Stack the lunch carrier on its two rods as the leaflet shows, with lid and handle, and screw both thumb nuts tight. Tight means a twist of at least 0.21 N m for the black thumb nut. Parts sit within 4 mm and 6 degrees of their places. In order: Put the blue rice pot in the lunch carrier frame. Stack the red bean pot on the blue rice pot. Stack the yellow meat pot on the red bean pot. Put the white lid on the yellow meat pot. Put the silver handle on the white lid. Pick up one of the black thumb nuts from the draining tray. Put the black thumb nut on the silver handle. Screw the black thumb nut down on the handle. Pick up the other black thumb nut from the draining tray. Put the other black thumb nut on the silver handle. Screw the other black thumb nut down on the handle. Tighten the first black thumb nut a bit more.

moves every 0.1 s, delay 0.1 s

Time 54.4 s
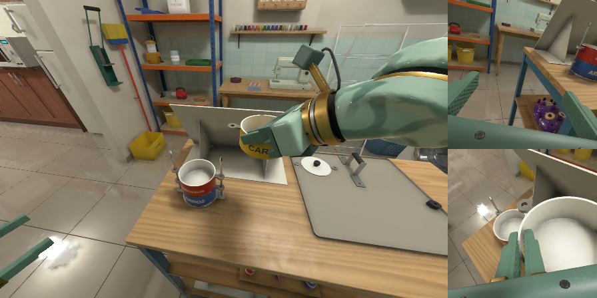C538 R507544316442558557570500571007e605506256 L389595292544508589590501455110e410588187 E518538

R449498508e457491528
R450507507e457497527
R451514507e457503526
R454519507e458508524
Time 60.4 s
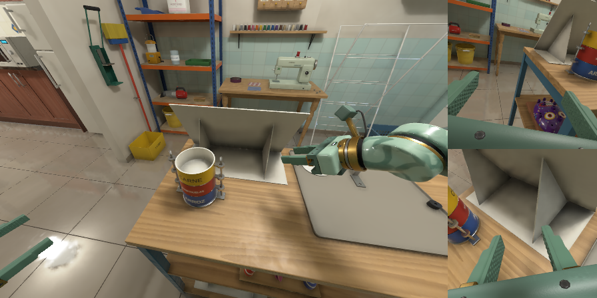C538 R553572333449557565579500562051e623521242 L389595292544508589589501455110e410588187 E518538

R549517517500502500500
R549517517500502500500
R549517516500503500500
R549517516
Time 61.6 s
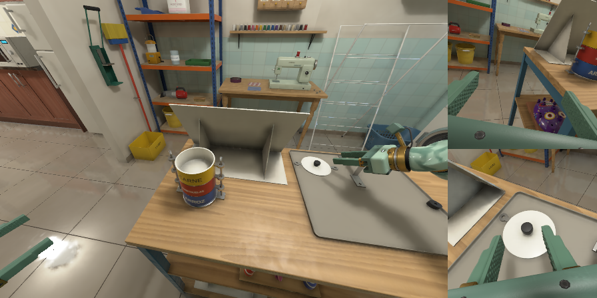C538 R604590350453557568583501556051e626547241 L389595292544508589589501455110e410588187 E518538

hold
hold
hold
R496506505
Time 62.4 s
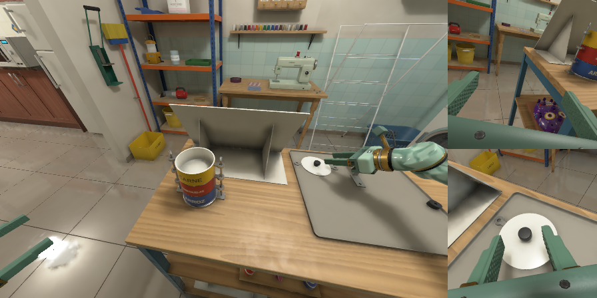C538 R599598357454557568583501556051e621552249 L389595292544508589589501455110e410588187 E518538

R492520512
R496518507
R497516504
R498509501
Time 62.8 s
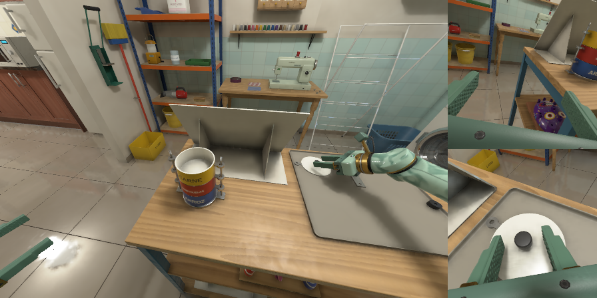C538 R597605361454557568583501556051e618556253 L389595292544508589589501455110e410588187 E518538

R500503500
hold
hold
R500499500500501500460
R500499499500501500460
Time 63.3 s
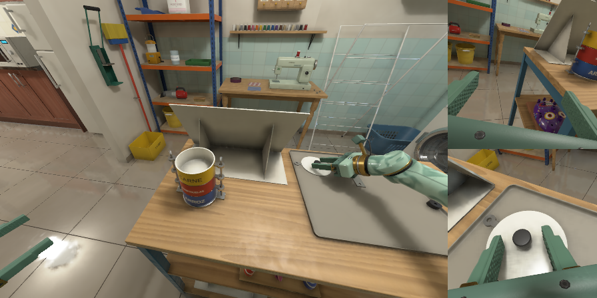C538 R597607361454557568583500556051e617558254 L389595292544508589589501455110e410588187 E518538

R500499499500500500460
R500499500500500500490
R500499500500500500490
R500499500500500500490
hold
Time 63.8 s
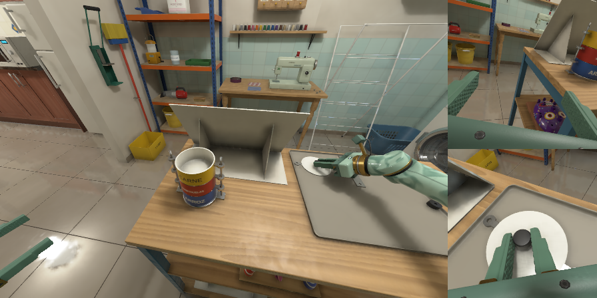C538 R597607361454557568583501555023e617558254 L389595292544508589589501455110e410588187 E518538

hold
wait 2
R497489497
R492478494
R482472487e513474488
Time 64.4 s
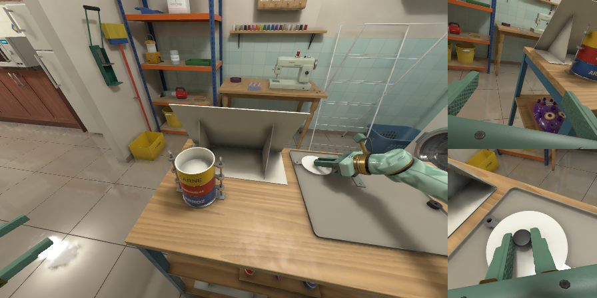C538 R595602360455557569584501555023e619554252 L389595292544508589589501455110e410588187 E518538

R471471480
R466471475
R464472474500499500500
R462472474
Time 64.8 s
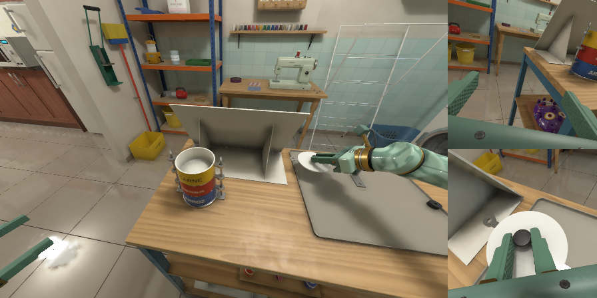C538 R584592352455557569584500555023e623544247 L389595292544508589589501455110e410588187 E518538

R462472475
R462472475
R463473475
R467476477e478444501
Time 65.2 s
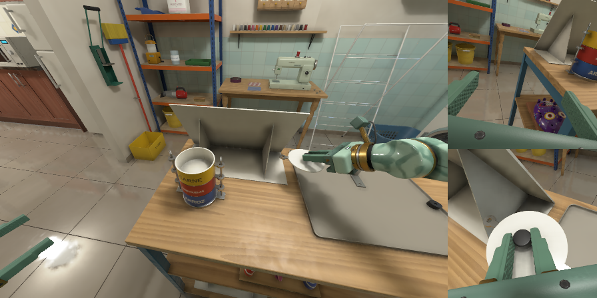C538 R566579340454557569584501555023e621520244 L389595292544508589590501455110e410588187 E518538

R469480479e486466498
R469481481e501496495
R466479482
R460477482
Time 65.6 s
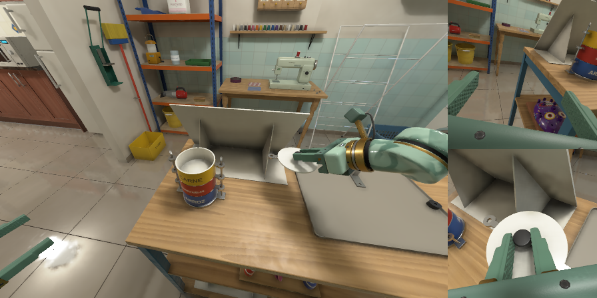C538 R554572333455557568584501555023e619512242 L389595292544508589589501455110e410588187 E518538

R455478484
R453480486e486491515
R452483489e478488521
R450485492e473488525
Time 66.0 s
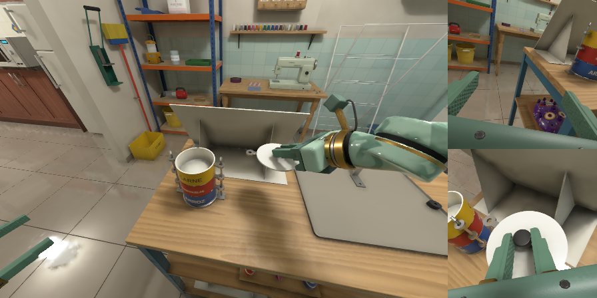C538 R535563326455557568583500555023e616511246 L389595292544508589589501455110e410588187 E518538

R449488495e468488527
R448491498
R448493502
R448495504e456494527
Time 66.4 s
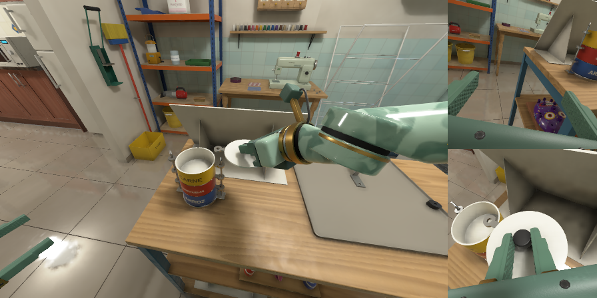C538 R513558325455558568583500555023e602506258 L389595292544508589590501455110e410588187 E518538

R448496505e455493523
R450496505
R453497505
R461500504
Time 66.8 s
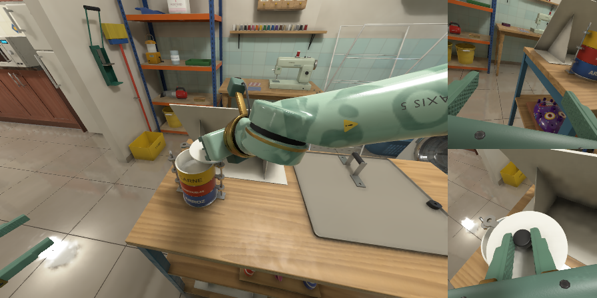C538 R491557328455558568583500555023e583504268 L389595292544508589590501455110e410588187 E518538

R476506503
R490510501e489504505
R498508500
R500504500
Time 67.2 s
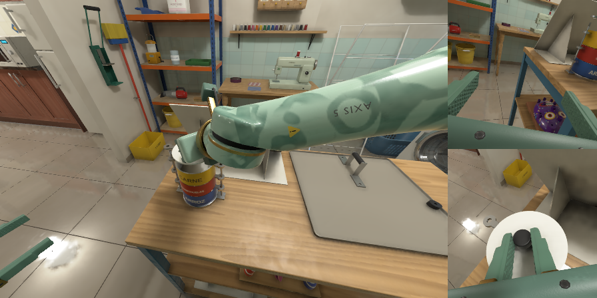C538 R481560329455557568583500555023e572505273 L389595292544508589590501455110e410588187 E518538

hold
hold
hold
R501503501500501500500
R501507501
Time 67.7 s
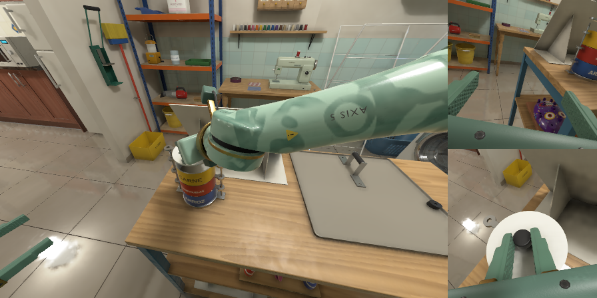C538 R481561329455557568584500555023e572506274 L389595292544508589589501455110e410588187 E518538

R501509501
R500509500
R500512499
R499512498
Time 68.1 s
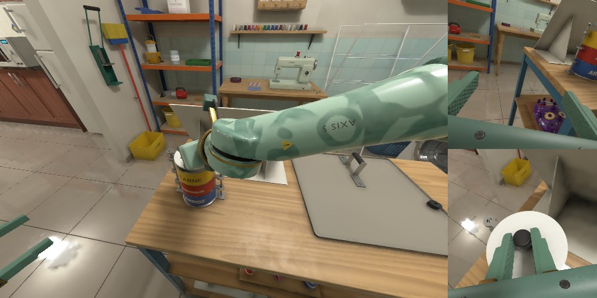C538 R482566330455557569584500554023e572509275 L389595292544508589589501455110e410588187 E518538

R499508499
hold
R500502498
hold
R500502498499500501500
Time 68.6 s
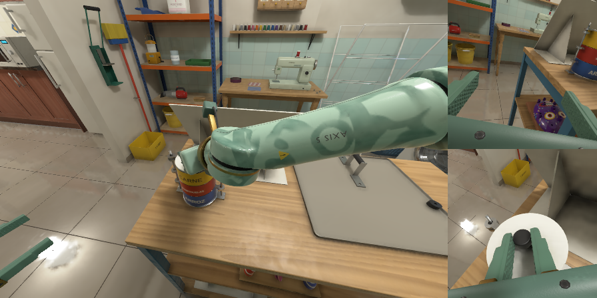C538 R481567330456557569584499554023e571511276 L389595292544508589589501455110e410588187 E518538

R500500498500500502500
R500498498502500503500
R500496498503500504500
R500495498503500504500
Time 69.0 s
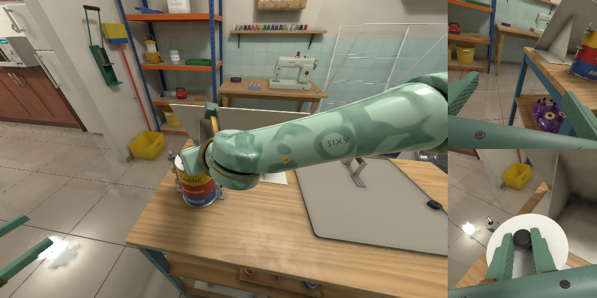C538 R481567330454554571584500554023e572512276 L389595292544508589589501455110e410588187 E518538

R501496498
hold
hold
R501500499501500501500
